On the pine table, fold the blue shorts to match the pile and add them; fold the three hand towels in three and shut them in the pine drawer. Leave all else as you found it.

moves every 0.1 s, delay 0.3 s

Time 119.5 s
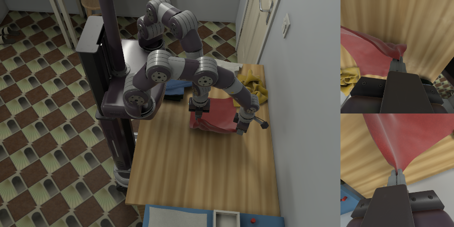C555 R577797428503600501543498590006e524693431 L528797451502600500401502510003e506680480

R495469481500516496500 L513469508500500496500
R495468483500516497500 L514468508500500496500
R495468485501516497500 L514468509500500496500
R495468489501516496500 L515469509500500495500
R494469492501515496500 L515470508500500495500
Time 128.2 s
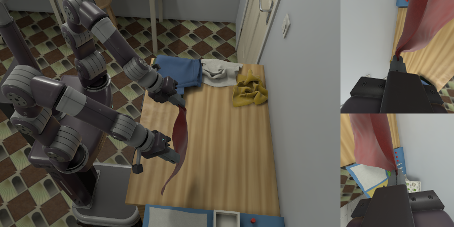C555 R500718355567574494574433492005e400646373 L506717411567574493426567508003e421647457

hold
hold
hold
hold
hold
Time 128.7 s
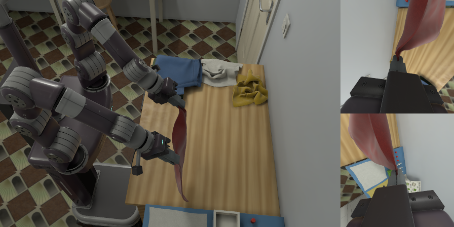C555 R500718355567574494574433492005e400646373 L506717411567574493426567508003e421647457

hold
hold
hold
hold
hold
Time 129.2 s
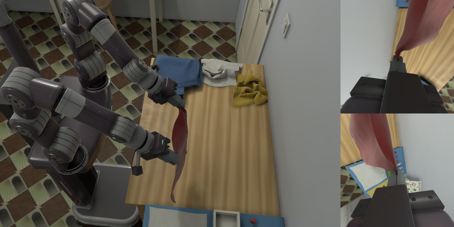C555 R500718355567574494574433492005e400646373 L506717410567574493426567508003e421647457

hold
hold
hold
hold
hold
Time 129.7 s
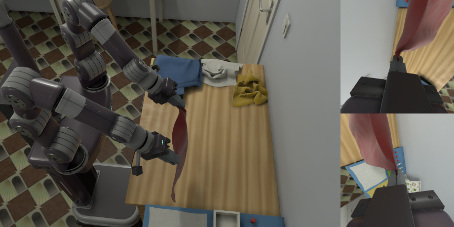C555 R500718355567574494574433492005e400646373 L506717410567574493426567508003e421647457

hold
hold
hold
hold
hold
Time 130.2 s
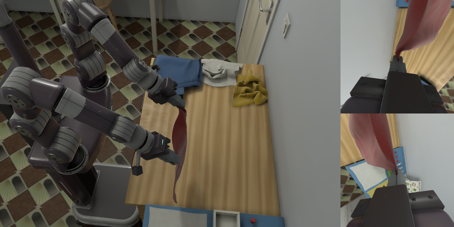C555 R500718355567574494574433492005e400646373 L506717410567574493426567508003e421647457

hold
hold
hold
hold
hold
